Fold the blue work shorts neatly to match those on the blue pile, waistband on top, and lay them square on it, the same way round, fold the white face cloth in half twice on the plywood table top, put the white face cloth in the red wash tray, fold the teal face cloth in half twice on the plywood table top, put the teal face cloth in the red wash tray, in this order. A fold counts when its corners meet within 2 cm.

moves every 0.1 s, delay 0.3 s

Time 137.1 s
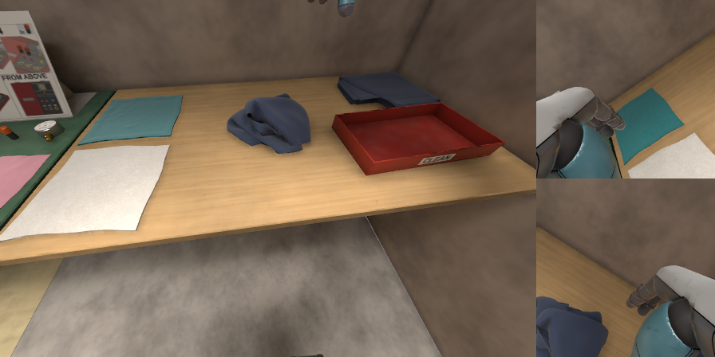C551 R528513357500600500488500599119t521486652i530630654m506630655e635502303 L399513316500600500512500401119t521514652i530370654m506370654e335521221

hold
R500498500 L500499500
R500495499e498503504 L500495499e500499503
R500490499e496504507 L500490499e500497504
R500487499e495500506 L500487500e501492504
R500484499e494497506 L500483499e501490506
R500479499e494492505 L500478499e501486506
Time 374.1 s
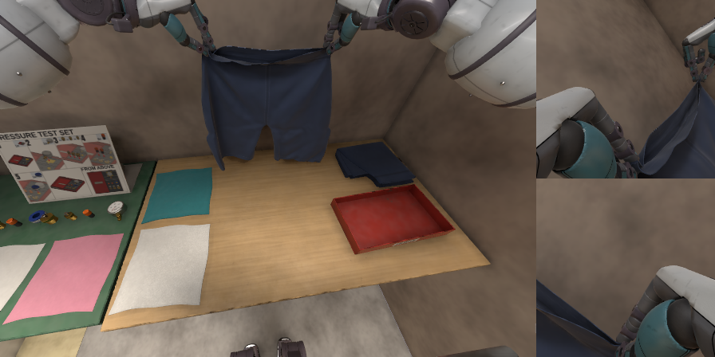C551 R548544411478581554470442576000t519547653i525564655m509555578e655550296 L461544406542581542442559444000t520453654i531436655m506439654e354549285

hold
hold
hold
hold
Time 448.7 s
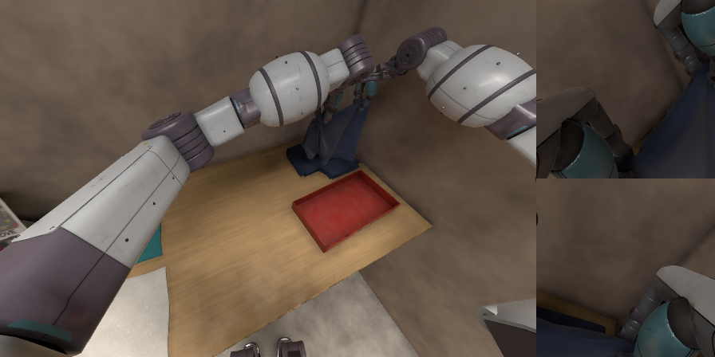C551 R594598427499600504476496597004t522533652i529556653m507558654e650566300 L556598406500600504513504401003t522465653i529443653m506442654e454570332

hold
hold
hold
hold
hold
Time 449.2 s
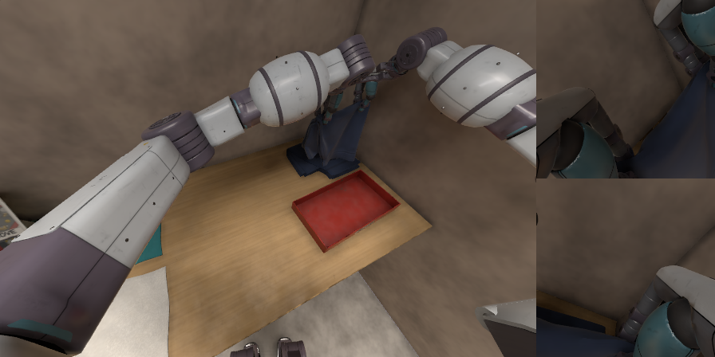C551 R594598427499600504476496597004t522533652i529556653m507558654e650566300 L556598406500600504513504401003t522465653i529443653m506442654e454570332

R503500498 L503499498e501495501
R507500497 L507499497e502491502
R511500495500501499500 L512499495500501499500e503486503
R514501494 L514500494500501498500e503483503
R516501494500501498500 L515500494500501498500e503481503
R516502494 L514502494e504482503
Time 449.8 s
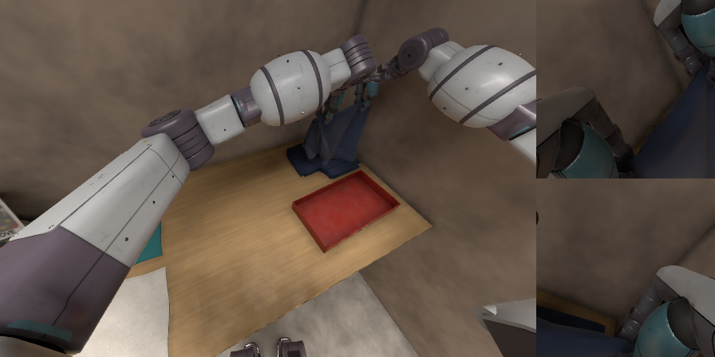C551 R596598427499600504476496597004t522533652i529556653m507558654e651566299 L557598405500600504513504401003t522465653i529443653m506442654e455568333

R513504494500501498500 L513504495499501498500e504487502
R511504496 L511503497e503490501
R508504498 L508504498500500498500e501492500
R505507499500500499500 L505506499500500498500e500495500
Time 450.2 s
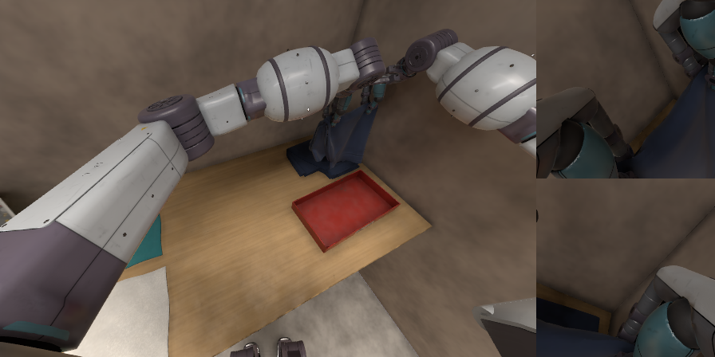C551 R602599424502600504478497597004t522533652i529556653m507558654e654565295 L563599403502600504512504401003t522465653i529443653m506442654e456560334

R503507501 L504507501e499495500
R502511502500500499500 L503511501e500496500
R501515502 L501515502e500501500
R501516503 L501515503
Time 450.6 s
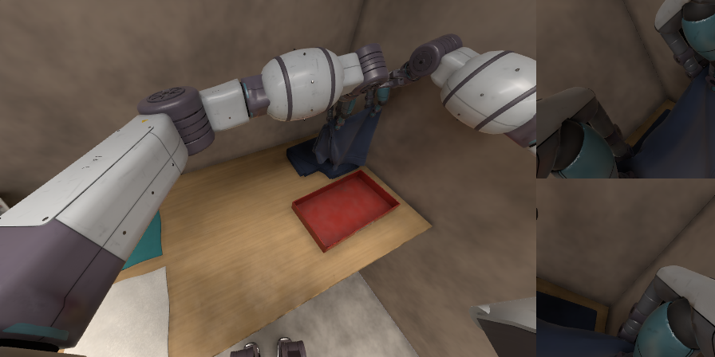C551 R606602423503600504478497598004t522533652i529556653m507558654e655565293 L567601402504600504512503401003t522465653i529443653m507442654e457557335

R501516503 L500516502
R500515503 L500515502
R498513503 L499513503
R497513503 L498513503
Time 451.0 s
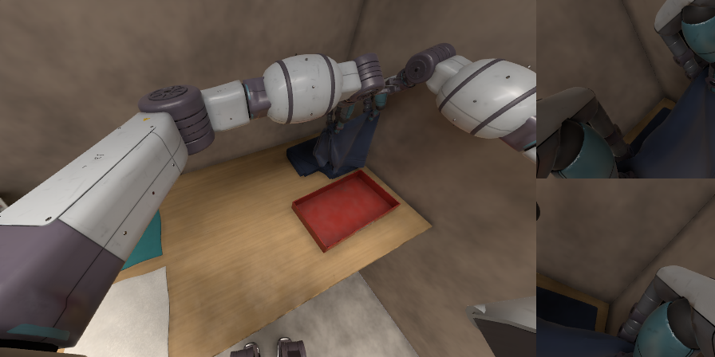C551 R606607424504600504478497598004t522533652i529556653m507558654e655567293 L567607403504600503512503401003t522465653i529443653m506442654e458557335

R497513505e497502503 L496513505
R497512507 L496513507
R497510507 L496511507
R496511506 L496510506
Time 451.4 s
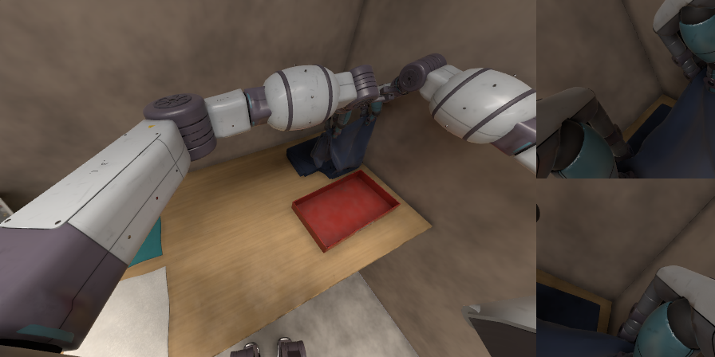C551 R606613425504600504478497598004t522533652i529556653m507558654e654569294 L567613404504600503511503401003t522465653i529443653m506442654e459561334

R497508505 L496507505
R497504504 L497505504
R498502502
hold
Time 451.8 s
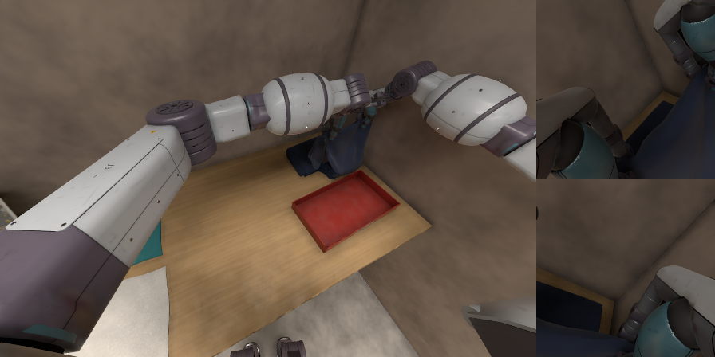C551 R604619428504600504478497598004t522533652i529556653m507558654e652571296 L566618407504600503512503401003t522465653i529443653m507442654e458564334

hold
R500499500
hold
L500500500
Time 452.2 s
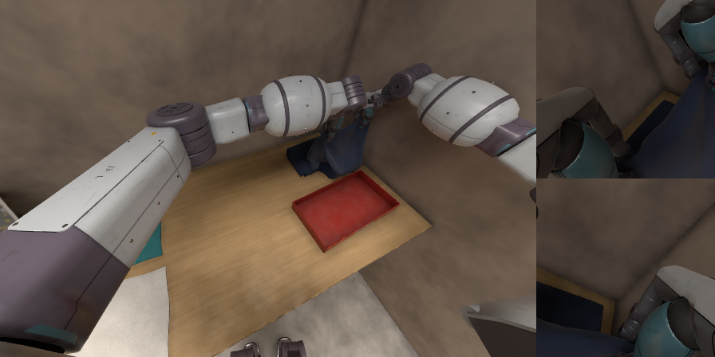C551 R604620429504600504478497598004t522533652i529556653m507558654e651571297 L565620408505600503512503401003t522465653i529443653m506442654e458565333

hold
hold
hold
hold
